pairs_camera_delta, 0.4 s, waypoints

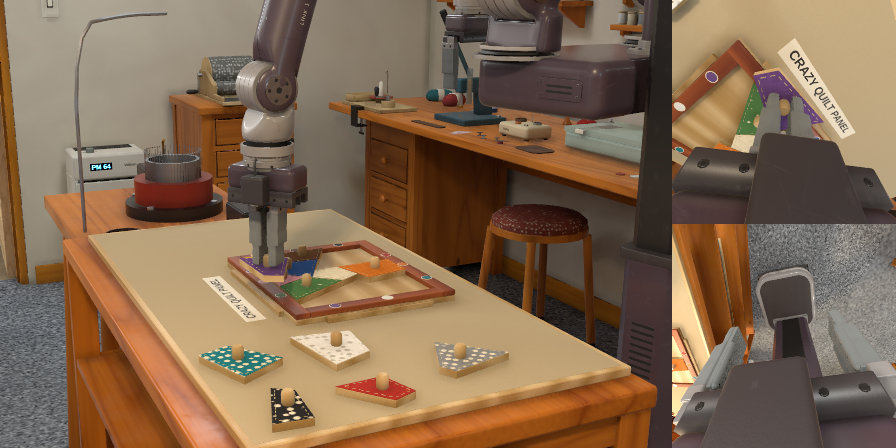R 253 -272 1725, 0 97 26, 77 -16 61, 94. L -91 41 1221, -1 97 25, -92 -11 37, 13. Base. Camera 1281, 0 -97 -26

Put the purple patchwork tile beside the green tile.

R: position x=+0 y=+0 z=+0 rotation rx=+0.0 ry=+0.0 rz=+0.1 | L: position x=+38 y=+1 z=-1 rotation rx=+0.0 ry=+31.2 rz=+8.0 grip=-13 | base forward=+0 left=+0 turn_left=+0.0
